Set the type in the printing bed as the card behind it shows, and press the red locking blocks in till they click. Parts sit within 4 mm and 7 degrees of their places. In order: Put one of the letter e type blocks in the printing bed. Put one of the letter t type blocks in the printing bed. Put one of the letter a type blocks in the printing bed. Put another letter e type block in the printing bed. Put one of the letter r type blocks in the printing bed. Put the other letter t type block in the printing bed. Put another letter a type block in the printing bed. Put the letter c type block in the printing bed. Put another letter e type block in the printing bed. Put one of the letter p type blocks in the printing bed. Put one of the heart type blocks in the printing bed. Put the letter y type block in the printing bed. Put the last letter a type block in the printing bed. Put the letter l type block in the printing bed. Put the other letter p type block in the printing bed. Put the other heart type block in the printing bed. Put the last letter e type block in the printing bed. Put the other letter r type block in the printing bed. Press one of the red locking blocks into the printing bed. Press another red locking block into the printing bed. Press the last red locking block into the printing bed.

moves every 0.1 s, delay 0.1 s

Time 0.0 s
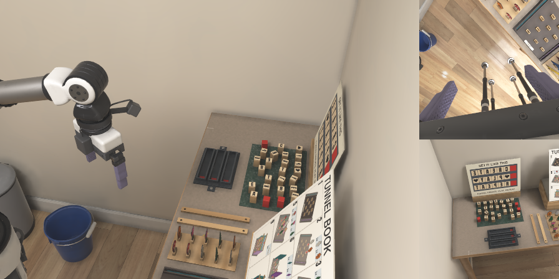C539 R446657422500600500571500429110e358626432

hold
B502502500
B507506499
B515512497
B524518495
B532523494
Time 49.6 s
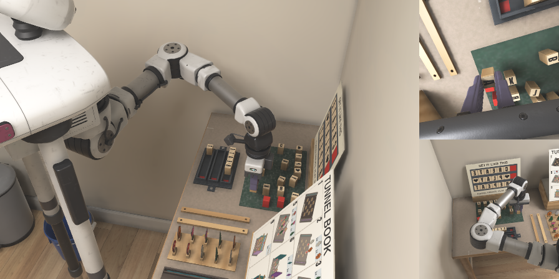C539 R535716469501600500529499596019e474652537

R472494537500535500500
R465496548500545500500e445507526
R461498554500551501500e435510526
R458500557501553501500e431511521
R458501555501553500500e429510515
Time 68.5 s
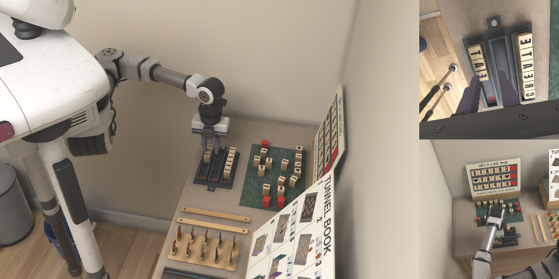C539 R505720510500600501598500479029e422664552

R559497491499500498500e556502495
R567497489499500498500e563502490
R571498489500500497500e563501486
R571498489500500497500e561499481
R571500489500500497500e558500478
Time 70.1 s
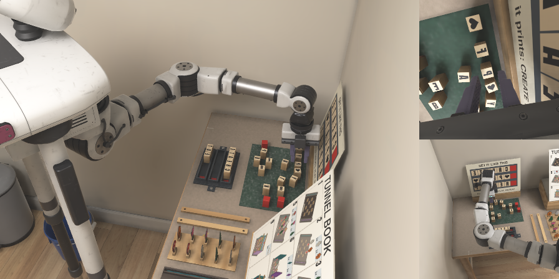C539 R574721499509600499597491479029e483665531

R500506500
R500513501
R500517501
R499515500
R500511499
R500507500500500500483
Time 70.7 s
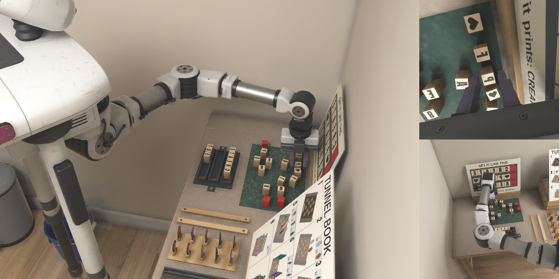C539 R574726499509600499597491479029e482668531

hold
hold
R500500500
hold
hold
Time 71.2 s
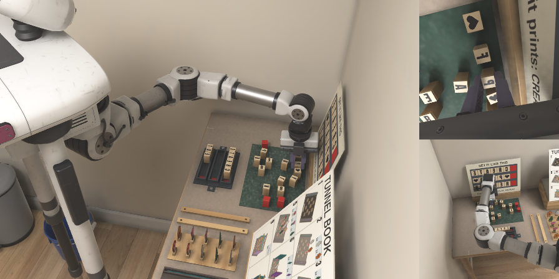C539 R574728499509600499597491479019e482669531

R500499500
R500493500500500500504
R500484500
R500475500
R499471500
R493477501
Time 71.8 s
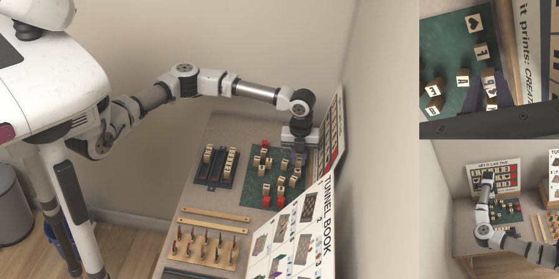C539 R574722499509600499597491479019e482666532

R484486501
R468492502500500501500
R453494504500500502500
R439496505500500503500e456502527
R432498505500500503500
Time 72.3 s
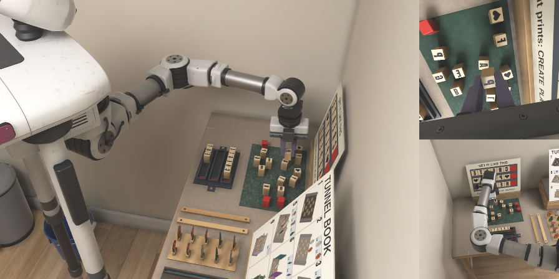C539 R561715500508600499597492479019e473662538

R428499506500500503500
R427499506500500503500
R427500505500500503500
R429502505500500504500
R435503505
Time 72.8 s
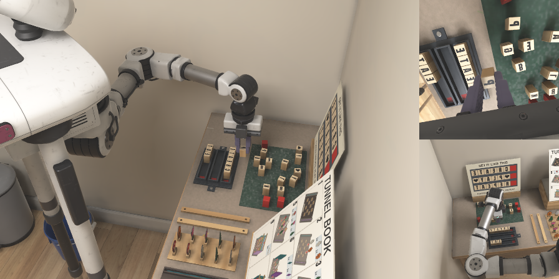C539 R525714503504600500598496479019e444662550

R444504504500500503500
R459506502
R474508501
R488506501500500501500
hold
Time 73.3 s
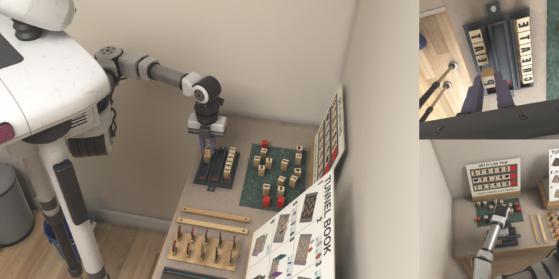C539 R500717505501600501598499478019e421663552

hold
hold
R500509500
R500517499
R500520500e501515499
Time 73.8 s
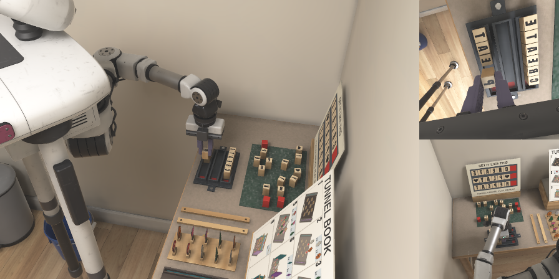C539 R499720505500600501598500478019e421664552

R501517501e499513500
R501514502
R500510502
R501506501
R501504501
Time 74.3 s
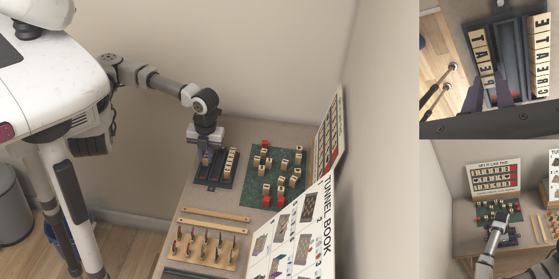C539 R499727506500600501598500478019e420669552

hold
hold
hold
R500500500500500500510
R500500500500500500507
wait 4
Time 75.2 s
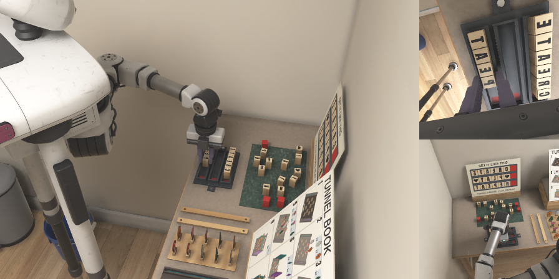C539 R499728506500600501598500478026e421669552

R500494500
R500484500
R503480500500498500500
R509485499499494500500
R520491497497486500500
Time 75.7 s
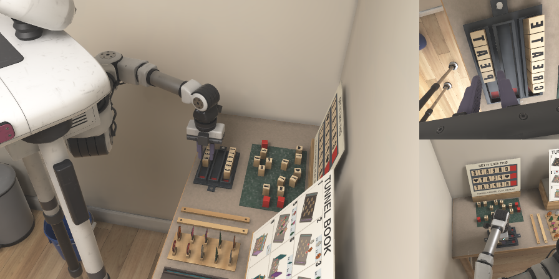C539 R500723506500600501598500479026e421666552

R533494494495478500500
R545496492493470500500
R554497490492464499500
R558498489491461497500
R560498489491460496500
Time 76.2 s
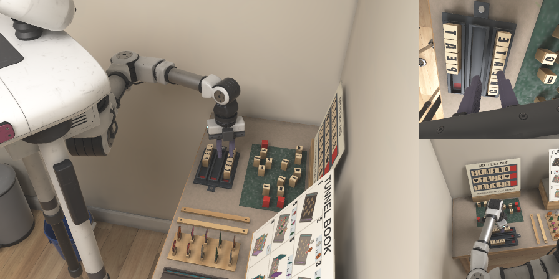C539 R518719503502600491598500522026e437667552

R560498490492460494500e535511491
R560499490493460493500e533511490
R560500489494460492500
R560501489495460491500
R557502490497462491500
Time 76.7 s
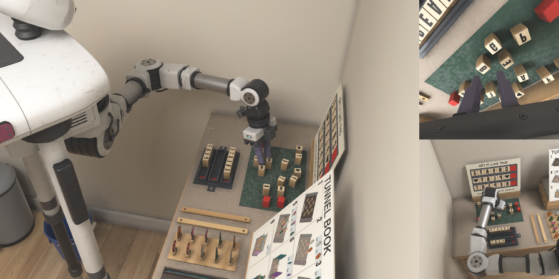C539 R549718497521597485559500581026e455671547

R551503491498466491500
R540504493499473493500
R527505495499482495500
R515505498500490497500
R506503500500496498500
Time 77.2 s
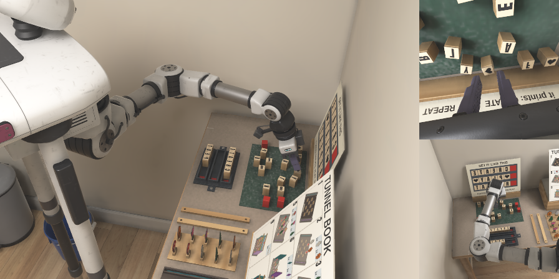C539 R572720492538593497509500600026e470672539

hold
hold
hold
R499507500501499500500
R498513500
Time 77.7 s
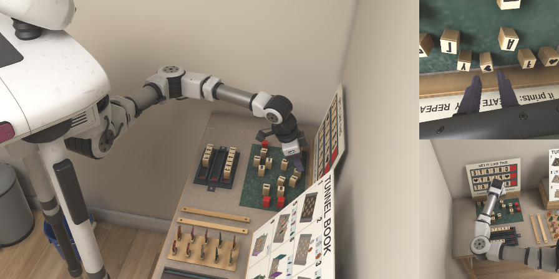C539 R574721492539592498506500600026e471673539

R499517500
R500515500
R500512500
R499507500499500500486
hold
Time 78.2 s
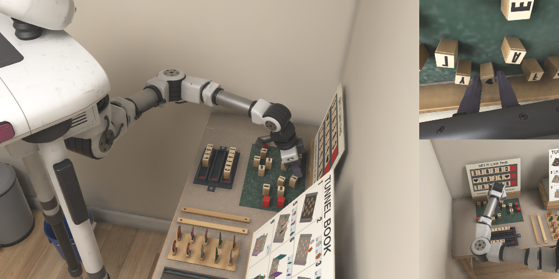C539 R573728492539592499505499600026e471676539

R500500500500500500500
hold
hold
hold
R500500500
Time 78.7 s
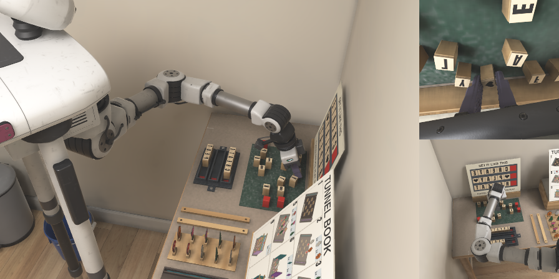C539 R573728492539592499505499600019e471676539

hold
R500499500
R500492500500500500504
R500484500
R500476500
R499473500500501500500
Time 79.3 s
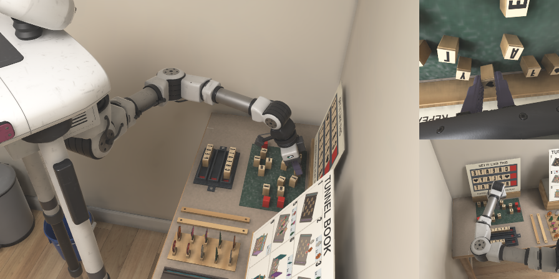C539 R573724492539592499505499600019e471675539

R494477502500505500500
R487485506500511500500
R474492511500521500500e471504515
R461494516500531500500e458509519
R450496520500540500500e450512519
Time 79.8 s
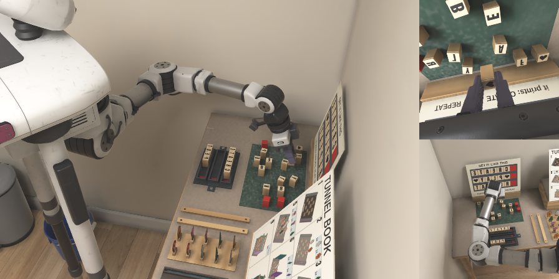C539 R565715495538592491526499596019e465671543

R444497522500546501500e449512516
R441499523500548501500
R441499523499549501500
R441500523500549501500
R441502523500548501500
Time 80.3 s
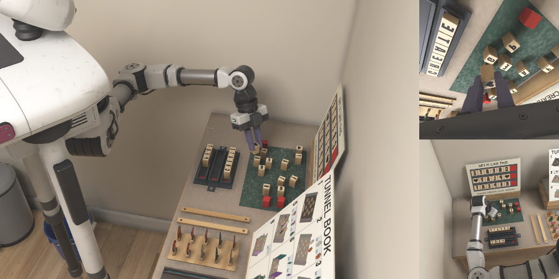C539 R536714507519592466588499547019e440677550

R446503521500544501500
R453504519500539501500
R466506514500528501500
R479508508500518501500
R490506504
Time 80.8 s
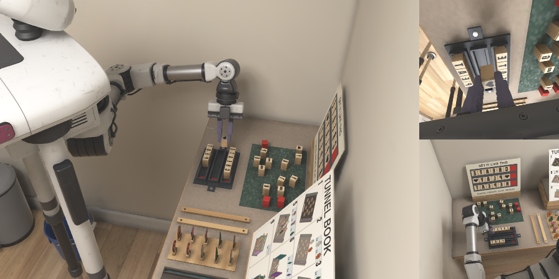C539 R513716516494592462599499483019e428678551

hold
hold
hold
R500509500
R500517500500501501500
R500520500
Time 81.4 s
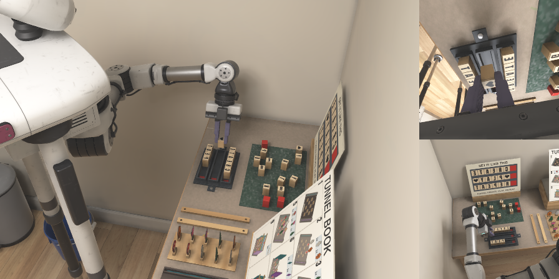C539 R512718517492592463598500479019e427679551

R500518501
R500514502
R500510502
R501507502
R500504501
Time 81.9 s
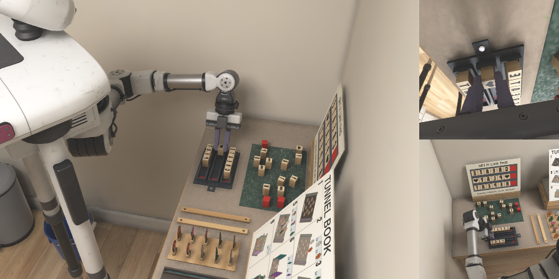C539 R512727518491592463598501478019e426683550

R500502500
hold
hold
R500500500500500500510
hold
hold
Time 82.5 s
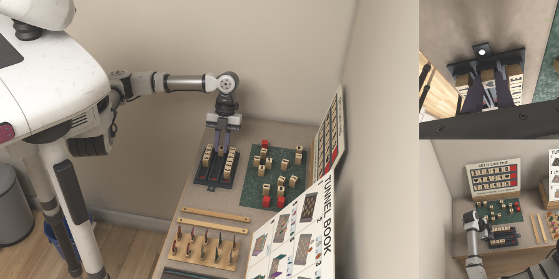C539 R512728518491592463598501478019e426683550

hold
R500498500
R500489500
R501480500500499500500
R506481497501496500500
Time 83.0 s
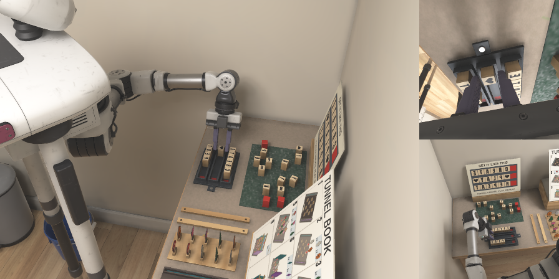C539 R512725518491592463598501478029e427683550

R512487492501493500500
R524493485502486499500
R535495479504478499500e524499498
R545496472505472500500e533496497
R551497468505468500500
